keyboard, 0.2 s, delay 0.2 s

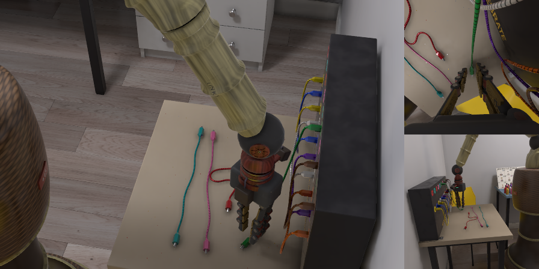R 93 1068 739, -2 100 -1, 76 0 -65, 24. Camera 1878, -1 73 69, 100 1 0

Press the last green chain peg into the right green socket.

> a1 f1
